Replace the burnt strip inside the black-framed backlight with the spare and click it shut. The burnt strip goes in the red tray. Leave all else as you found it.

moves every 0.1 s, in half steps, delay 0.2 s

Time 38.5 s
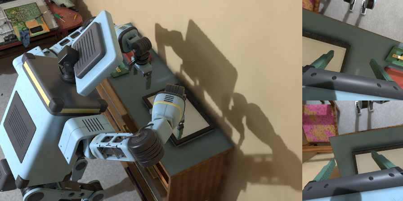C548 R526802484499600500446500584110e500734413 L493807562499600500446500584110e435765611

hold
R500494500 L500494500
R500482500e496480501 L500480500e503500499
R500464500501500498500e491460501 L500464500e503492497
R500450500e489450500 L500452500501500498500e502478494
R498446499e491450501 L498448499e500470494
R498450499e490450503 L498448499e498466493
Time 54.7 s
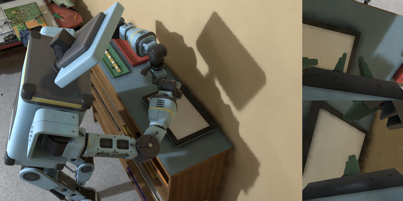C548 R536821548525583550537444575000e498787448 L511819566500600500452500588036e459769622

R500512500 L507510505
R502526501 L515522512
R501546503500498500500 L527540520
R501554504 L534552525
R501550503 L525554519
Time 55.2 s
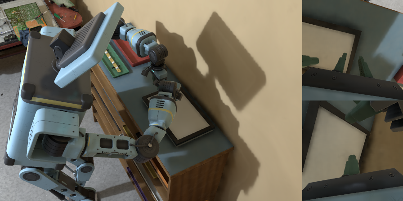C548 R536824548525583550537444574000e498788448 L512822567500600500452500588036e459770622

R502536501502500501500 L513548511
R500524500 L505536504
R498524499 L502522501
L502510501
hold
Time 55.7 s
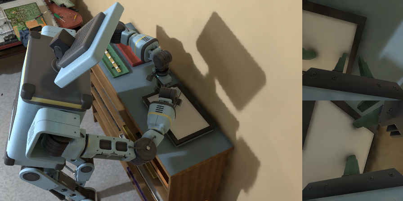C548 R536834549525582552535443574000e495794449 L518834571500600500452500588036e459776620

L502510501499500502464
hold
hold
hold
hold
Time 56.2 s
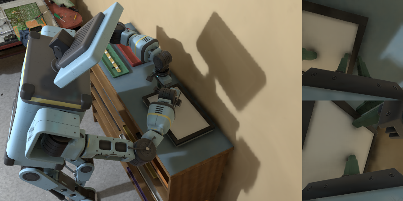C548 R536834549525581552535442573000e495794448 L518834571500600499452501588023e459776620

L502512501502500501500
hold
hold
R500524500 L500502500e502492501
L500494500
L501488498
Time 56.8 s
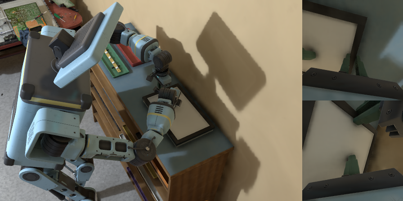C548 R536834549525581552535442574000e495794448 L518834571500600499452500588017e459776620

L501482498
L501476496
L501482498498500499500
L501480496494500498500
L503478499
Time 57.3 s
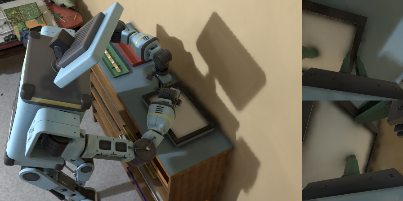C548 R536834549525582552535442574000e495794448 L517831571500600500452500588017e459773620

hold
L504498501498500499500
hold
hold
hold
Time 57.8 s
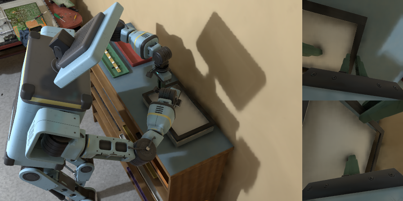C548 R536834549525582552535442574000e495794448 L518828570501600498452502588017e459773621

hold
hold
L504502501
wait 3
R500520500
R500512500 L501500503
R498500499 L498492506498500499500
R498484499e508484501 L489484513
R498462499 L470486532
R498442499 L450494552
